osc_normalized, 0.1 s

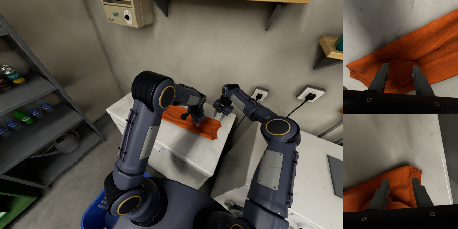R 647 -92 66, 0 1 -100, -46 -89 -1, 40. L 538 45 84, 17 -8 -98, 65 76 5, 42. Base. Head 20 49. Camera 48 26 686, 62 23 -75, 34 -94 0

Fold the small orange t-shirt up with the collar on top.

[0.002, -0.012, -0.007, 0.001, 0.001, 0.077, 0.23, -0.025, -0.074, -0.012, -0.015, -0.004, 0.077, 0.24, 0.000, 0.000, 0.000, 0.000, 0.000]
